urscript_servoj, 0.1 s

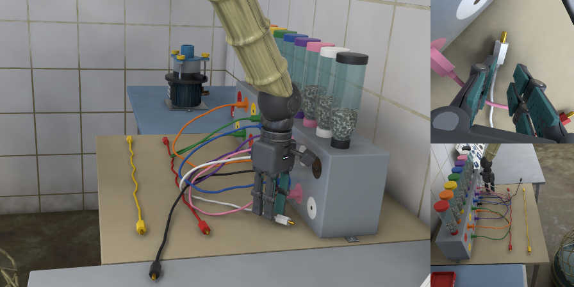R joints 107 35 18 83 -53 -35 80, 781 -444 36, 0 1 -100, -88 -48 0, 28. Torso joints 807. Base. Camera 327 -1335 503, 32 89 -32, 94 -32 5
servoj([1.8670, 0.6143, 0.3218, 1.4464, -0.9243, -0.6094, 1.3958])
rq_move(192)
set_torso([0.807])
set_base([0.000, 0.000, 0.0000])

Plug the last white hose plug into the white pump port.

servoj([1.8579, 0.6102, 0.3255, 1.4366, -0.9183, -0.6171, 1.3931])
set_base([0.000, 0.000, 0.0003])
